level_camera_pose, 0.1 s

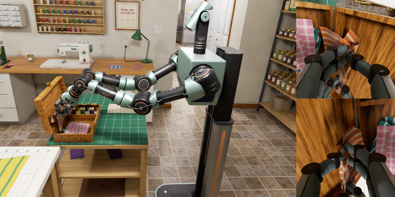R -462 591 1206, -60 78 -17, 80 60 -5, 0, tips 0 -7 146, 12 5 148, -12 3 147. L -454 580 1113, -61 79 9, -79 -60 -14, 0, tips 0 7 146, 12 -5 147, -12 -4 148. Base. Camera 1582, 1 40 92, 100 -3 0
R385648551440578483580560495000t500500500i500500500m500500500 L387645528439579509421440486000t500500500i500500500m500500500 B500500500

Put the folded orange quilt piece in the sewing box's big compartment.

R385651552t500516493i500485493m500488495 L387648528439578509421440486000t500485492i500512494m500514493
